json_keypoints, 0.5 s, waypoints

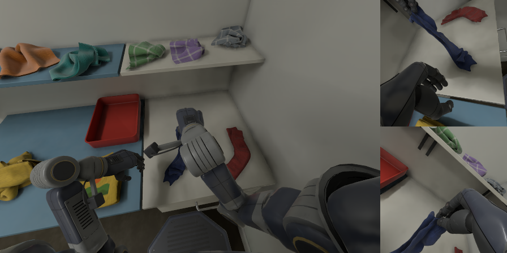R 414 -47 972, 37 0 -93, 93 0 37, 0, tips 15 43 125, 22 53 126, 2 49 126, -12 47 121, -27 49 109. L 330 152 851, 1 -2 -100, -57 82 -2, 31, tips 15 -24 124, 21 -70 125, 4 -70 125, -12 -71 122, -28 -73 109. Base. Head -10 52. Camera 111 -17 1372, 60 -10 -79, -17 -98 0
{"right": {"points": [370.0, -46.7, 1083.0, 405.2, -47.1, 967.9, 423.8, -47.1, 975.3], "thumb": [14.9, 42.8, 124.8], "index": [22.4, 52.9, 126.5], "middle": [1.7, 48.6, 126.0], "ring": [-12.3, 46.7, 121.4], "little": [-27.3, 48.7, 109.2]}, "left": {"points": [329.6, 154.6, 971.4, 315.6, 173.3, 850.9, 344.8, 131.2, 851.9], "thumb": [15.2, -23.6, 123.9], "index": [20.8, -69.9, 125.3], "middle": [4.2, -69.8, 125.0], "ring": [-12.1, -70.7, 121.8], "little": [-27.7, -72.7, 109.2]}, "base": [0.0, 0.0, 0.000], "head": [-0.174, 0.907]}

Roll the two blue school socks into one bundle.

{"right": {"points": [369.6, -47.1, 1120.1, 404.9, -47.6, 1005.0, 423.5, -47.5, 1012.4], "thumb": [21.4, 84.7, 100.0], "index": [18.3, 27.3, 113.9], "middle": [5.7, 36.1, 118.9], "ring": [-12.2, 46.9, 121.1], "little": [-27.1, 49.5, 109.2]}, "left": {"points": [329.5, 154.3, 970.7, 315.6, 173.1, 850.2, 344.8, 130.9, 851.2], "thumb": [15.3, -23.5, 123.9], "index": [20.7, -69.6, 124.9], "middle": [4.3, -70.3, 124.8], "ring": [-12.2, -71.1, 121.8], "little": [-27.6, -73.2, 109.1]}}
